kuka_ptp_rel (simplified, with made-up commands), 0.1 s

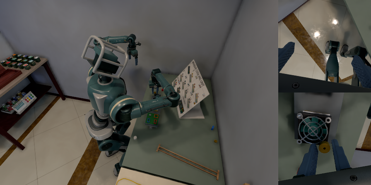R joints 90 16 -90 95 -90 90 -167, 432 -6 102, 0 -1 -100, -91 41 0, 28. L joints 135 61 -112 110 -64 100 -133, 385 288 280, 0 0 -100, 0 -100 0, 110. Torso joints 297. Base. Camera -154 -761 1011, 35 63 -69, 86 -51 -2

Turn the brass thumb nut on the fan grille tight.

R: PTP_REL {A1 -0.09, A2 0.16, A3 0.10, A4 -0.08, A5 0.15, A6 -0.07, A7 -0.17}
